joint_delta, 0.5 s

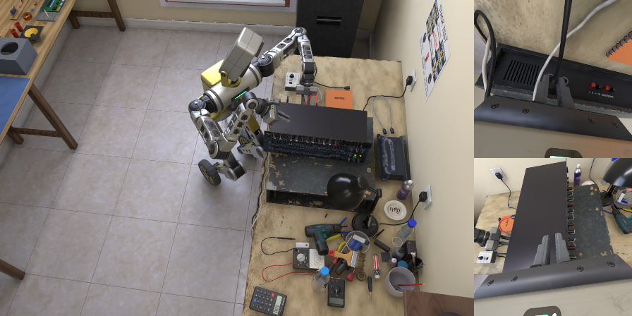R joints 97 18 -38 94 -100 99 21, 455 -11 1124, 46 58 -67, 78 -62 0, 12. L joints 105 103 -94 141 102 -62 -9, 325 261 850, 42 -45 -79, 73 68 0, 17. Torso joints 226. Base. Camera 1209 -792 2587, -43 29 -85, 63 77 -6

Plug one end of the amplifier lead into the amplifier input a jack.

L485486486500478524506483
